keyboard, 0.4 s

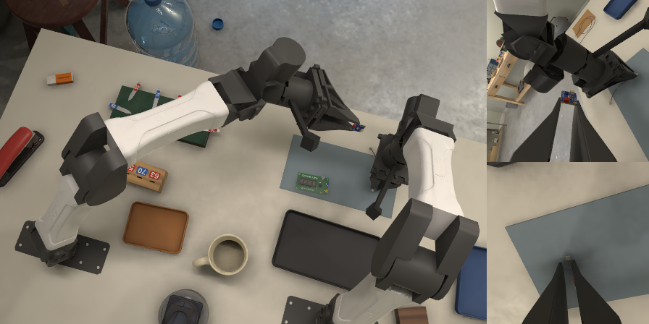R 312 925 183, 1 100 -1, -94 2 34, 12. L 209 732 262, 93 37 -8, -37 85 -38, 17. Camera 943, 1 97 25, 100 -1 0

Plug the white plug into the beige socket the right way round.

R> f3 w1 L> x10
